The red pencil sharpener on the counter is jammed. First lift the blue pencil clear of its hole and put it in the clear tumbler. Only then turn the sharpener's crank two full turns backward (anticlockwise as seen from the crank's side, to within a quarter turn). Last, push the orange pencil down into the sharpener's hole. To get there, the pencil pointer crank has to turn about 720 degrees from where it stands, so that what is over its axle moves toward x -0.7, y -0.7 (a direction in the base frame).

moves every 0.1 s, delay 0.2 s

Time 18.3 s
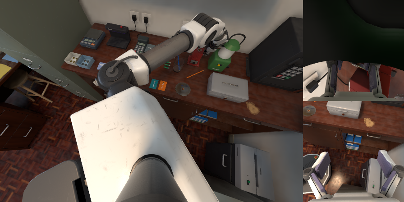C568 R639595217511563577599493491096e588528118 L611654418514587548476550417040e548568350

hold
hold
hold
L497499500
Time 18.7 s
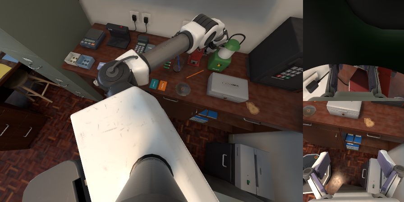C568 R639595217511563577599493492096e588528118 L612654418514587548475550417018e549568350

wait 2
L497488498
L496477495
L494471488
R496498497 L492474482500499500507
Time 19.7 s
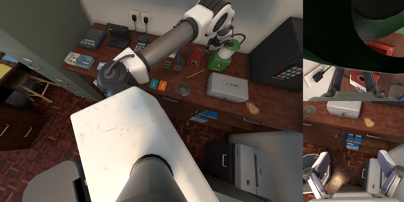C568 R639595217511563577599493492096e588528118 L610642411514586549475551417017e548548347

L490514474
L492520478
L493525483
L495528490
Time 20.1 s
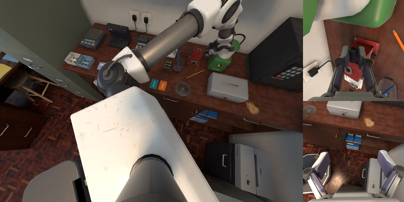C568 R639595217511563577599493492096e589528119 L607645400514586549475551418017e550544343

L497530498
L499529504
L501526511
L503522517
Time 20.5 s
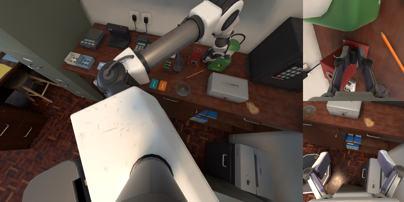C568 R639595217511563577599493491096e588528119 L606656397514586549475550417017e552552343

L505517523
L506510527
R497499499 L506501529
L506493529
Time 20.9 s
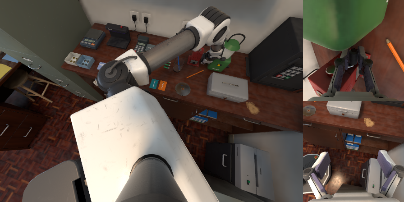C568 R639595217511563577599493491096e588528119 L607664404513587548475550417017e551565346

L506484526
L505478522500500499500
L503472516
L500470509
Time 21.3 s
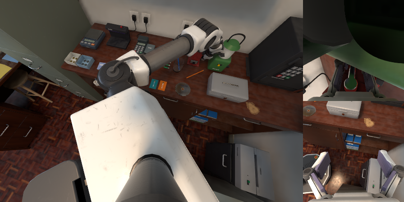C568 R638595217511563577599493492096e588528118 L610662414514587548475550417017e549572349

L498468501
L497470495
L495472488
L493476482
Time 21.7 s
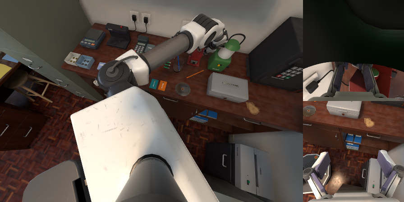C568 R638595217511563577599493492096e588528118 L611651418514587548475550417017e548563350

L491481476
L490487473
L490496471
L490504471
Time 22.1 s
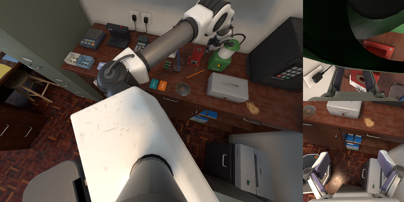C568 R639595217511563577599493492096e588528118 L609643410514586548475550417017e548548347

L491512473
L492519477
R498499500 L493525483
L495529490
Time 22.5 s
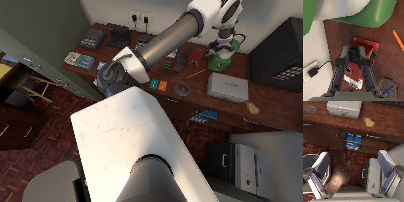C568 R639595217511563577599493492096e589528118 L607645400514586549475551417017e550544343

L497530497
L499529504
L501526511
L502522518
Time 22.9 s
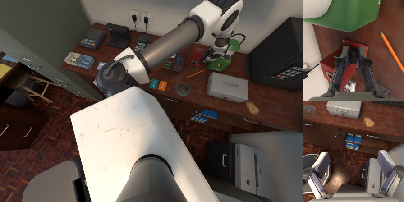C568 R639595217511563577599493491096e589528119 L606656397514587548475550417017e552552343

R497499499 L504517523
L506510527
L506500529
L506492530
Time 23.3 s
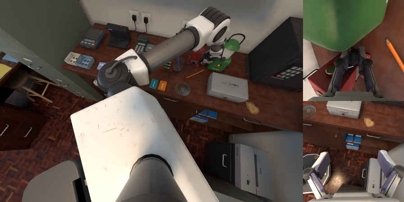C568 R639595217511563577599493491096e588528119 L607665404513587548475550417017e551565346

L506483527
L504477521
L502472514
L500472509
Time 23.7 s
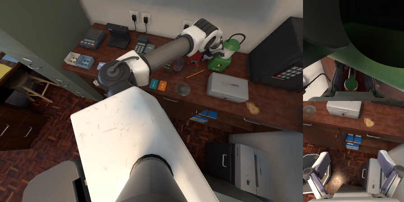C568 R638595217511563577599493492096e588528118 L610662414514587548475550417017e549572349

L499480504
hold
hold
hold
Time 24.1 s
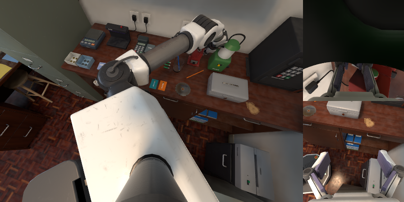C568 R638595217511563577599493492096e588528118 L612654418514587548475550417017e548568350

L498499499500500500517
hold
hold
hold
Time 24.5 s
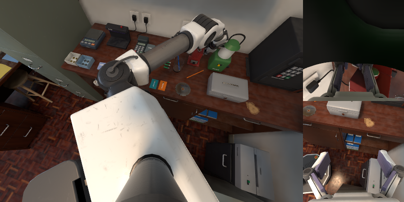C568 R639595217511563577599493492096e588528118 L612654418514587548475550417033e549568350

hold
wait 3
L497498499
hold
hold
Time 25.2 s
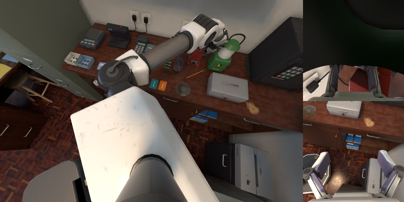C568 R639595217511563577599493492096e588528118 L612654418514587548475550417034e549568350

hold
L495483491500499499500
L492469481499499499500
L488463474497497498500
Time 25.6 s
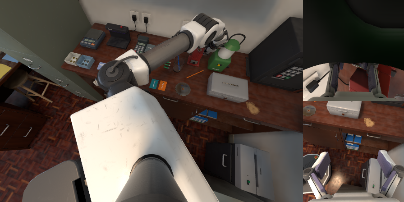C568 R639595217511563577599493492096e588528118 L611652417514587548476550417034e548564350

L484470472495495498500
L481479471492491496500
L478488471490488495500
L476493470488486494500
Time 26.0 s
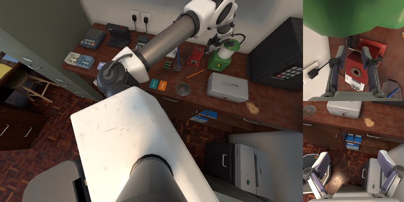C568 R639595217511563577599493492096e588528118 L606640406515589544483546413034e546543348

L474496470488485494500
L473498468487485495500
L473500468487485495500
L474503468487485496500
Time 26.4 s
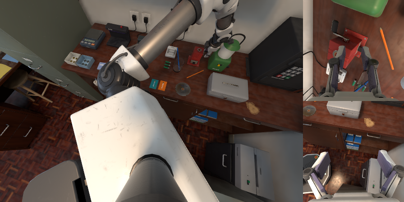C568 R639595217511563577599493492096e588528118 L597638394515593533504533406034e542531347

L475508470487484496500
L476516471487484496500
L477525473487484497500
L478533474487484497500
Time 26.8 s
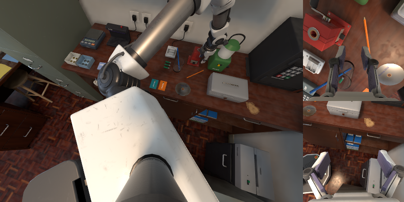C568 R639595217511563577599493492096e589528119 L588641382515597520526516405034e538525348

L480535477488486498500
L486524485492491499500
L493510494496496499500
hold
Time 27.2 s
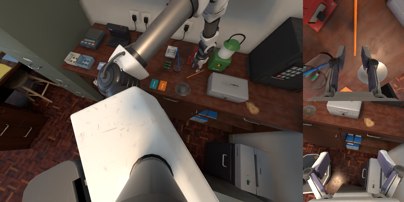C568 R639595217511563577599493492096e589528118 L581653373515598508544501410034e539531350

hold
hold
hold
hold
L500499501
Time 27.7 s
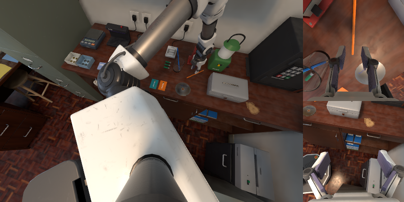C568 R639595217511563577599493492096e589528118 L581654373516598507545500410034e539531351

hold
hold
L498500500
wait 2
L500513501500500500494
L502527502
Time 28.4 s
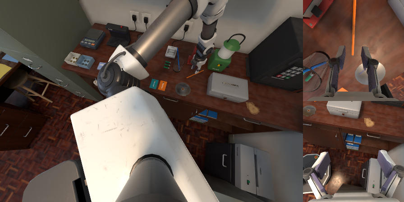C568 R639595217511563577599493492096e589528118 L582654373516598507544500410034e539531351

L503534502
L503532502
L500525501
L498519500
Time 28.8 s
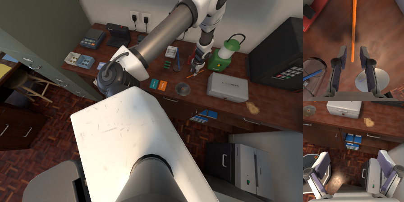C568 R639595217511563577599493491096e588528118 L583666374515599507544500410028e543542351

L498511500
L499505500
L499501501
hold
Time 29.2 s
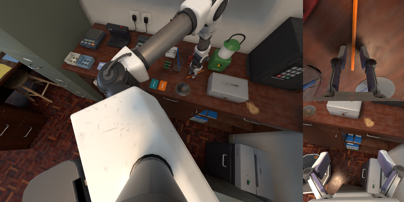C568 R639595217511563577599493491096e589528118 L583671374516599507544500410028e545547351

hold
L499500500500500500472
hold
hold
L498500500
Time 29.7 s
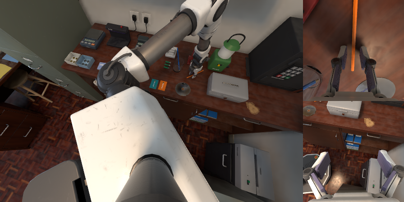C568 R639595217511563577599493492096e589528118 L583671374515599508545500410011e545547351

hold
hold
hold
L499486500501501500500
L499473501501502501500
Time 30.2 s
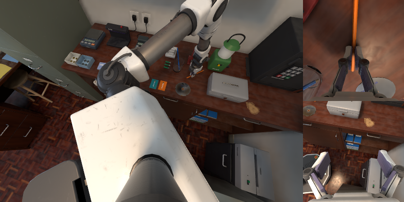C568 R639595217511563577599493491096e589528118 L583671374515599508544500410006e545547351

L500461503503505504500
L499458506506508508500
L500452511510513512500
L501450514512516515500
